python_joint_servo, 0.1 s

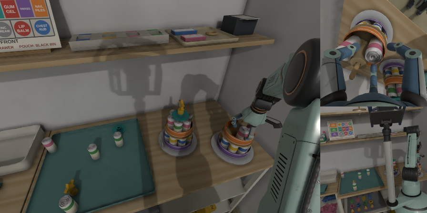R joints 47 22 102 9 43 -137, 354 -377 194, 11 -10 -99, 9 99 -9, 71, tips 0 -44 146, 38 22 146, -37 21 146. Torso joints 287. Base. Camera 52 178 729, 72 -29 -63, -37 -93 0
arm.servo_j([0.820, 0.382, 1.779, 0.153, 0.754, -2.398])
arm.gripper.move(0.071)
arm.move_thumb(0.000, -0.044, 0.146)
arm.move_index(0.038, 0.022, 0.146)
arm.move_middle(-0.037, 0.021, 0.146)
torso.move(0.287)
base.move(0.000, 0.000, 0.000)

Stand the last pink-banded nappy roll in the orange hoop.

arm.servo_j([0.820, 0.379, 1.778, 0.153, 0.758, -2.398])
arm.gripper.move(0.072)
arm.move_thumb(0.000, -0.045, 0.146)
arm.move_index(0.039, 0.022, 0.146)
arm.move_middle(-0.038, 0.022, 0.146)
